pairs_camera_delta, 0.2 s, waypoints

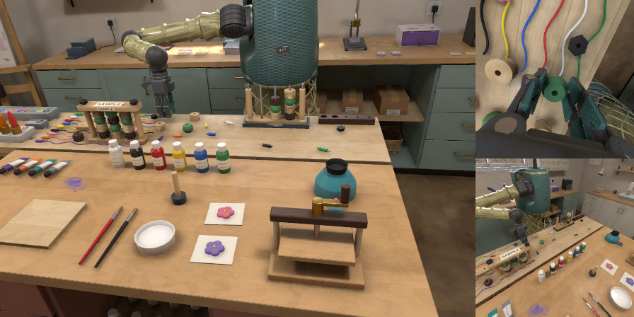R -302 -202 1523, 7 86 51, 20 -51 84, 39. Base. Camera 1467, -7 -86 -51

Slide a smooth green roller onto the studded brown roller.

position x=+23 y=-31 z=-26 rotation rx=+0.2 ry=-0.2 rz=+0.1 grip=-10 | base forward=+0 left=+0 turn_left=+0.0
